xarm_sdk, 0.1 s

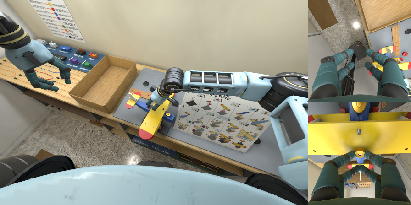R 429 38 212, 15 36 -92, -92 39 0, 16, tips 19 -16 130, 19 17 131, -19 6 127, -19 -5 127. L 358 357 416, 0 0 -100, 80 -60 0, 26, tips 19 21 131, 19 -21 131, -19 -21 131, -19 21 131. Base. Head 5 57. Camera 123 7 693, 54 4 -84, 8 -100 0
right.set_servo_cartesian([429.3, 38.2, 212.0, -180.0, 22.9, -112.9])
right.set_gripper_position(124)
right.move_thumb(18.7, -15.6, 130.1)
right.move_index(18.6, 16.9, 131.0)
right.move_middle(-18.6, 5.5, 127.3)
right.move_ring(-18.6, -5.0, 127.3)
left.set_servo_cartesian([358.5, 356.5, 416.3, -179.9, 0.1, 52.9])
left.set_gripper_position(200)
left.move_thumb(18.6, 21.0, 130.6)
left.move_index(18.6, -21.5, 131.0)
left.move_middle(-18.6, -20.7, 131.0)
left.move_ring(-18.6, 20.5, 130.7)
base.move(0.0, 0.0, 0.0)
head.move(4.6, 57.2)

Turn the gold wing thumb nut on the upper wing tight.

right.set_servo_cartesian([433.6, 36.7, 212.5, -179.8, 23.0, -129.4])
right.set_gripper_position(10)
right.move_thumb(18.6, 0.9, 123.6)
right.move_index(17.6, -12.0, 116.0)
right.move_middle(-18.6, -10.5, 118.2)
right.move_ring(-18.6, 11.0, 118.2)
left.set_servo_cartesian([358.7, 356.8, 416.1, -179.9, 0.1, 52.9])
left.set_gripper_position(201)
left.move_thumb(18.6, 21.8, 130.6)
left.move_index(18.6, -21.2, 130.9)
left.move_middle(-18.6, -20.9, 131.0)
left.move_ring(-18.6, 20.1, 130.5)
base.move(0.0, -0.1, 0.0)
